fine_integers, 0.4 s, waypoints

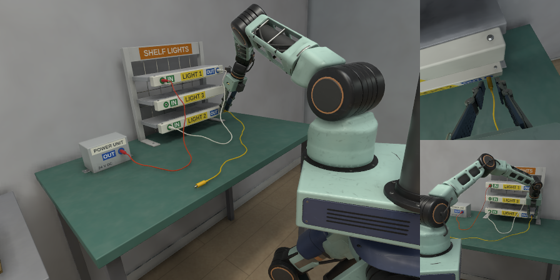R 526 -586 898, 48 -19 -86, -38 -93 0, 30. Base. Camera 61 579 1193, 41 -84 -34, -91 -40 -9
52621,-58605,89771,28810,-5622,7959,2997,0,0,0

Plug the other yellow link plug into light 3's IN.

47348,-57972,92540,29087,-4731,8060,3000,0,0,0
